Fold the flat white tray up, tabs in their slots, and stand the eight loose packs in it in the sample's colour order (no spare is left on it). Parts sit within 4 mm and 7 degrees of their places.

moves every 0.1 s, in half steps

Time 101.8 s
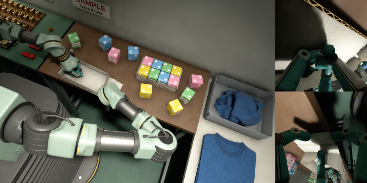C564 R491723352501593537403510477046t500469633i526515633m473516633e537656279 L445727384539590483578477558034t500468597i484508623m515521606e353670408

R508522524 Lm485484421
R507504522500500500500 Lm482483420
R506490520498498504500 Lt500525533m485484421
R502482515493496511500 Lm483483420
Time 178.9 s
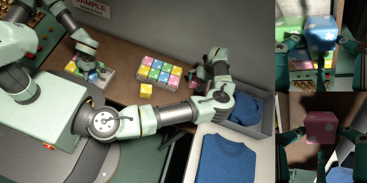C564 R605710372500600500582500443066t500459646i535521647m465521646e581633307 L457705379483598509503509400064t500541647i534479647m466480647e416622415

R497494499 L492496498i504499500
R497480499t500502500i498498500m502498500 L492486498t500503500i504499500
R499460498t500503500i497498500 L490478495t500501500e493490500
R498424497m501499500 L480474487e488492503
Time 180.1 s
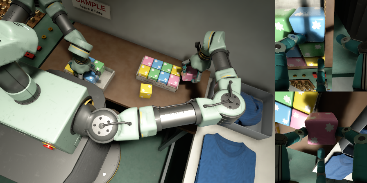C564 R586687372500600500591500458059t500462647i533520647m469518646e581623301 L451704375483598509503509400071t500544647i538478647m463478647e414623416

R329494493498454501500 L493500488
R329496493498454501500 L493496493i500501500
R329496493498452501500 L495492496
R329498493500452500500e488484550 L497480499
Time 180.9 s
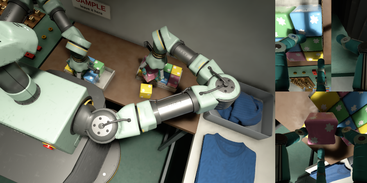C564 R537687370501600500600499505059t500462647i533520647m469518646e578619313 L450698374483598509503509400071t500544647i538479647m463478647e413619415

R329498493499454503500 L470440516500500496500
R329498493500452500500 L446442534497500492500
R329498493500452500500 L422448548493500488500
R328498492500452500500 L400458562491500485500
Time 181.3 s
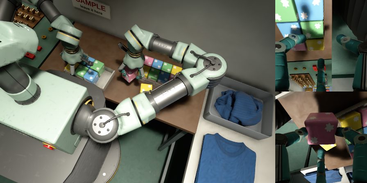C564 R512687370501600500596499529059t500462647i533520647m469518646e571617330 L443690379487599507503508400071t500544647i538479647m463478647e402613416

R329498493501454502500 L386464571491500482500
R335498492499454503500 L383468573491500482500
R347500492499456503500 L387470568491500482500
R377504492498464501500 L409476554493500485500
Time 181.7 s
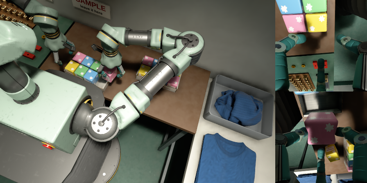C564 R491687369500600500588500548059t500462647i533520647m469518646e557616350 L429686388495600503503503400071t500544647i538479647m463478647e369611414

R411508494500476500500 L433482539494500490500
R450508496 L462488521
L483492511499500498500
R493500497501498502500
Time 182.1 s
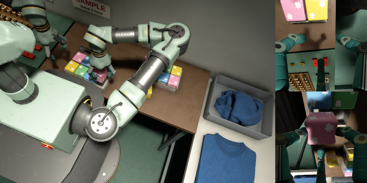C564 R479688369501600500583500556059t500462647i533520647m469518646e547616359 L420684394500600500503500400071t500544647i538479647m463478647e354613409

hold
hold
hold
hold
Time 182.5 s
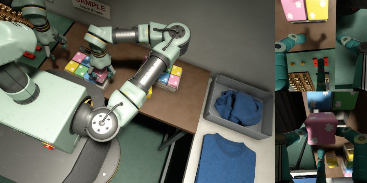C564 R479688369500600500582500557059t500462647i533520647m469518646e547616359 L420684394500600500503500400071t500544647i538479647m463478647e353613409

R501498497
R504498495 L502498496
R507500496 L504498495
hold
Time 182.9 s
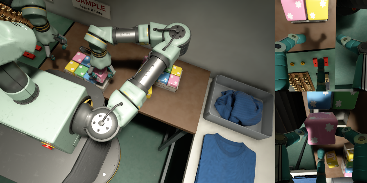C564 R479688369500600500582500557059t500462647i533520647m469518646e547617359 L420684394500600500504500400071t500544647i538479647m463478647e353613409

hold
hold
hold
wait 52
R516496492
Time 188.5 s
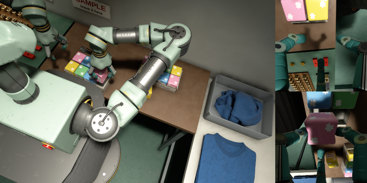C564 R480689369500600500582500557059t500462647i533520647m469518646e548617359 L420684394500600500503500400071t500544647i538479647m463478647e353613409

R537492487 L502498496
R573486478 L514500489499500503500
R606480470 L531502478498500504500
R634476462 L561506458495500510500
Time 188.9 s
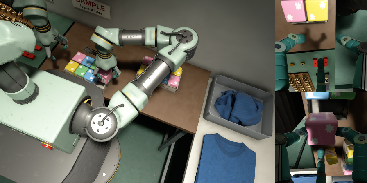C564 R487687367500600500582500557059t500462647i533520647m469518646e555616352 L421684393499600500504500400071t500544647i538479647m463478647e356613410

R650476457 L590510440492500514500
R652474457 L615514424488500519500
R648476458 L628518414487500520500
R622480465 L632520409487500520500
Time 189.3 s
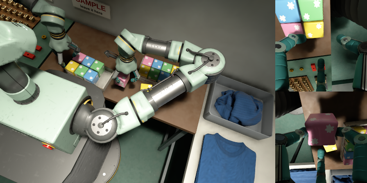C564 R509684361500600500582500557059t500462647i533520647m469518646e571614329 L436686384491599495504496400071t500544647i538479647m463478647e379613416

R591484472 L627522409487500520500
R552488482 L609530421487500517500
L586540437490500514500
R507494496 L555548459
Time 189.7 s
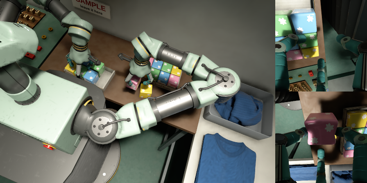C564 R521682358500600500582500557059t500462647i533520647m469518646e576615316 L453690372481598489505490401071t500544647i538479647m463478647e407617416

L530550477
L513542487
L505534492
L500528496
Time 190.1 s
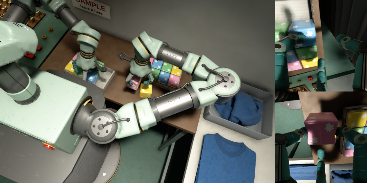C564 R521682358500600500582500557059t500462647i533520647m469518646e576615315 L457697369479597487505488401071t500544647i538479647m463478647e414623416

L498526497
L497524499
L497522499
L497516499
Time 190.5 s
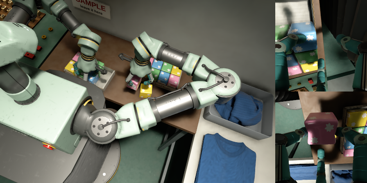C564 R522682358500600500582500557059t500462647i533520647m469518646e576615315 L457701369479597487505488401071t500544647i538479647m463478647e415625416

hold
L494502499i500499500
L493500500
L492498503
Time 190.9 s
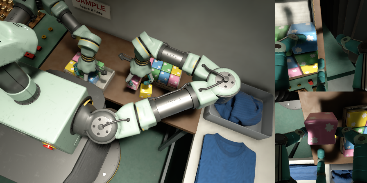C564 R522682358500600500582500557059t500462647i533520647m469518646e576615315 L457703369480597487505488401071t500544647i538478647m463478647e415626416

L490498504
L490498504
L490498504
hold
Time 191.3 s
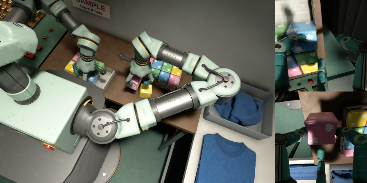C564 R522682358500600500582500557059t500462647i533520647m469518646e576615315 L456703369480597487505488401071t500544647i538478647m463478647e414626416

hold
L496498498
L498498497
L500496496
L502496496
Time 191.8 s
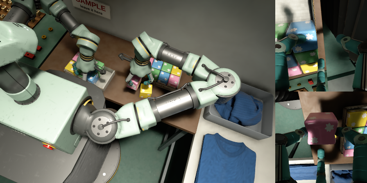C564 R522682358500600500582500557059t500462647i533520647m469518646e576615315 L456702369480597487505488401071t500544647i538478647m463478647e414626416

L501492497
L501486497
L500478500
L501474506
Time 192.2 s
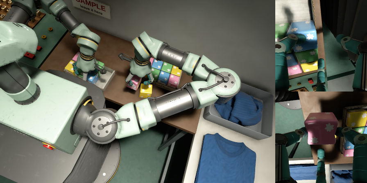C564 R522682358500600500582500557059t500462647i533520647m469518646e576615315 L457701369480597487505488401071t500544647i538478647m463478647e414625416

L510476524
L523482545
L532490563
L537496571
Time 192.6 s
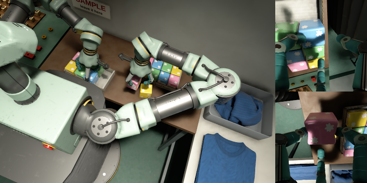C564 R521682358500600500582500557059t500462647i533520647m469518646e576615315 L460698375480597487505488401071t500544647i538478647m463478647e413622416

L533506564
L526514550
L515522528
L507524515
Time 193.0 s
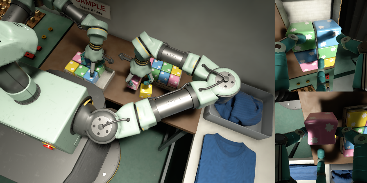C564 R522682358500600500582500557059t500462647i533520647m469518646e576615315 L464700383479597487505488401071t500544647i538478647m463478647e414622416

L500518504
hold
L496504500
L493500500
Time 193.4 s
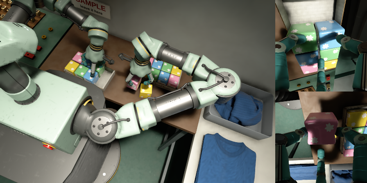C564 R521682358500600500582500557059t500462647i533520647m469518646e576615315 L464702383480597487505488401071t500544647i538478647m463478647e414624416

L491500501
L491498501
L491498501
L491498501
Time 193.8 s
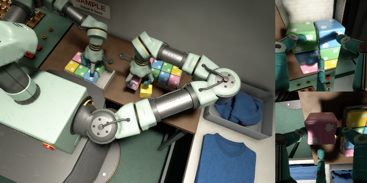C564 R522682358500600500582500557059t500462647i533520647m469518646e576615315 L464702384480597487505488401071t500544647i538478646m463478647e413624416

hold
hold
hold
L499498498
L501496497
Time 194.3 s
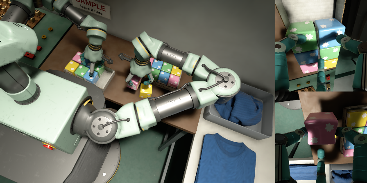C564 R522682358500600500582500557059t500462647i533520647m469518646e576615315 L463702384480597487505488401071t500544647i538478646m463478647e413624416

L502494496
L501490497
L499486498
L499478498
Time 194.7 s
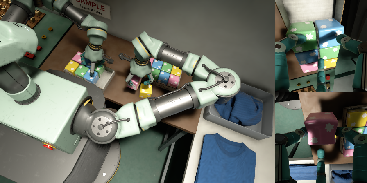C564 R522682358500600500582500557059t500462647i533520647m469518646e576615315 L464701384480597487505488401071t500544647i538478647m463478647e413623416

L497470499
L498458497
L496448498
L496448498
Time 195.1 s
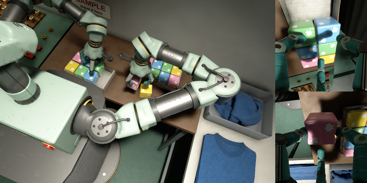C564 R522682358500600500582500557059t500462647i533520647m469518646e576615315 L464696384480597487505488401071t500544647i538478647m463478647e413620416

L497454499
L497468499
hold
hold
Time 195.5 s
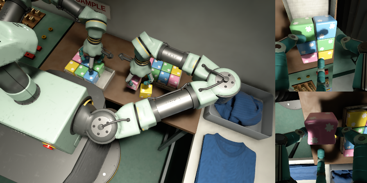C564 R522682358500600500582500557059t500462647i533520647m469518646e576615315 L464691384480597487505488401071t500544647i538478647m463478647e412616415

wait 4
R496496500 L496498498
R494496501 L494498499
hold
hold
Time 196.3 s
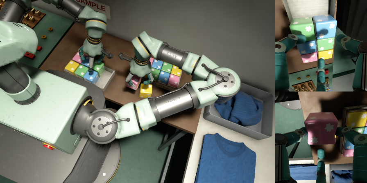C564 R521682358500600500582500557059t500462647i533520647m469518646e576614316 L463691384480597487505488401071t500544647i538478647m463478647e412616415

hold
hold
R484500501 L484490501
R470502505 L464484506502500496500
R439506512e475492565 L427478515506500491500
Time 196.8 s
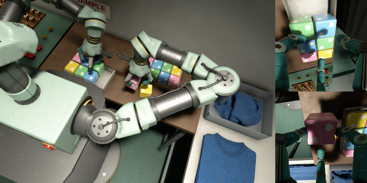C564 R521682358500600500582500557059t500462647i533520647m469518646e576614317 L463691384480597487505488401071t500544647i538478647m463478647e410615415

R414510520 L388476525509500485500
R391512525 L356474530512500481500
R380514530 L337474533512500478500
R375516530 L332476533514500477500
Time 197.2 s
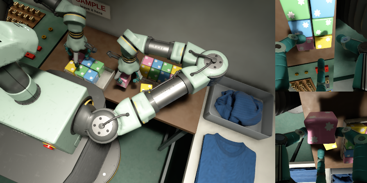C564 R507684362500600500582500557059t500462647i533520647m469518646e569613333 L445687389488599493504493400071t500544647i538478647m463478647e388612417

R376516528 L340478531512500478500
R378518526 L368480523511500484500
R384516525 L402484516509500488500
R403514522 L440490509
